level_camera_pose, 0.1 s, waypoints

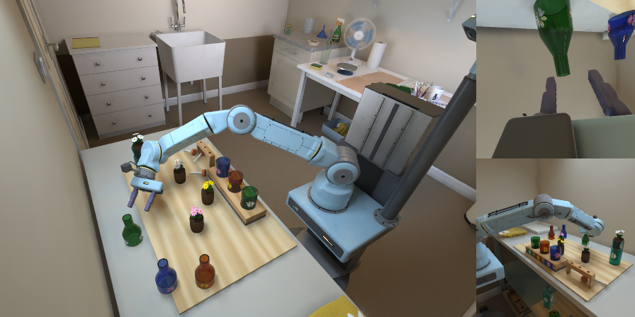R -301 648 554, -20 41 -89, 98 1 -22, 46. Base. Camera 762, 4 62 78, 100 -6 0
R425662388480541411598501478046 B500500500

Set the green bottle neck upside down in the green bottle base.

R424662388479541411598501478046 B500499500
